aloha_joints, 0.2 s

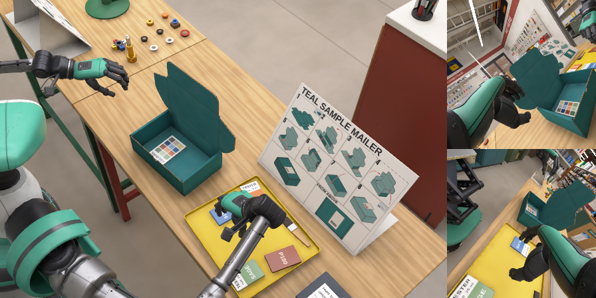R joints 103 82 -84 94 127 -84 -70, 460 -353 945, 0 3 -100, 12 99 3, 69, tips 15 5 124, 24 89 125, 6 89 125, -10 40 66, -22 39 59. L joints 89 91 -68 135 85 -25 11, 491 173 1035, 44 -36 -82, -64 52 -57, 37, tips 15 -21 124, 21 -73 125, 4 -73 125, -12 -73 121, -27 -75 109. Torso joints 181. Base. Camera 20 -780 2048, 43 44 -79, 72 -69 0
[1.554, 1.590, -1.194, 2.350, 1.491, -0.436, 0.195, 0.38, 0.015, -0.021, 0.124, 0.021, -0.073, 0.125, 0.004, -0.073, 0.125, -0.012, -0.073, 0.121, -0.027, -0.075, 0.109, 1.798, 1.430, -1.469, 1.649, 2.217, -1.465, -1.224, 0.72, 0.015, 0.005, 0.124, 0.024, 0.089, 0.125, 0.006, 0.089, 0.125, -0.010, 0.040, 0.066, -0.022, 0.039, 0.059, 0.181, 0.000, 0.000, 0.000]

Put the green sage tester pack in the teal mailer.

[1.554, 1.590, -1.194, 2.350, 1.490, -0.436, 0.196, 0.39, 0.015, -0.021, 0.124, 0.021, -0.073, 0.125, 0.004, -0.073, 0.125, -0.012, -0.073, 0.121, -0.027, -0.075, 0.109, 1.772, 1.530, -1.453, 1.621, 2.219, -1.508, -1.287, 0.71, 0.015, 0.005, 0.124, 0.024, 0.089, 0.125, 0.006, 0.089, 0.125, -0.010, 0.040, 0.066, -0.021, 0.039, 0.060, 0.181, 0.000, 0.000, 0.000]
